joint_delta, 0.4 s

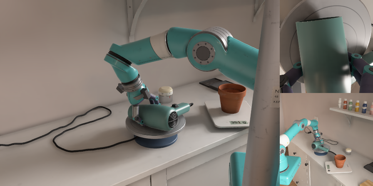R joints -71 61 48 -51 99 72, 294 443 909, 28 -27 -92, 84 -40 37, 54, tips 0 -35 122, 10 32 123, -10 35 123. Torso joints 541. Camera -465 253 1317, 89 25 -38, 26 -97 -5

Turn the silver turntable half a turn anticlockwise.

R500504502501495506506t500496500i500504500m500504500
